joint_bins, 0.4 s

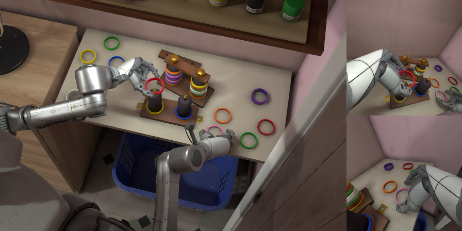R joints 0 15 -21 103 -27 -60 113, 606 -282 29, 62 31 -72, 43 -90 -3, 46, tips 12 8 134, 17 93 136, 7 47 80, -11 44 71. L joints 26 15 -46 113 2 -70 94, 605 -51 169, 17 -67 -72, -96 -27 3, 37, tips 12 -12 134, 16 -83 136, 7 -47 76, -11 -44 68. Torso joints 862. Base. Camera 13 -385 1287, 41 18 -89, 44 -90 2

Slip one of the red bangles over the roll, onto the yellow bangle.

128 128 128 128 128 128 128 112 128 128 128 128 128 128 128 128 128 128 128 128 114 127 124 105 117 162 126 54 128 128 128 128 128 128 128 128 128 128 128 128 128 128 128 128
